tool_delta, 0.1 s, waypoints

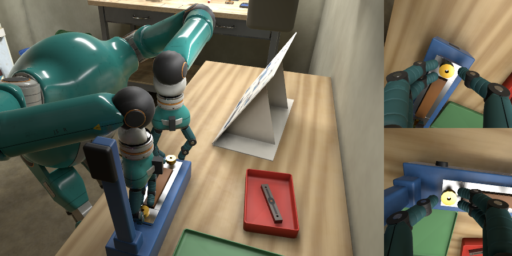R -92 493 453, 0 100 0, 10 0 99, 31, tips 0 -25 146, 12 23 147, -12 23 147. L -42 493 629, 0 100 1, 99 0 14, 31, tips 0 25 145, 12 -24 146, -12 -24 147. Base. Camera 588, 1 55 84, 100 -2 0

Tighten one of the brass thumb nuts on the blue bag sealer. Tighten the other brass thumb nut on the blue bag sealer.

R501500501500500438487t500508500i500492500m500493500 L500499502500499438488t500493500i500506500m500507500 B500500500
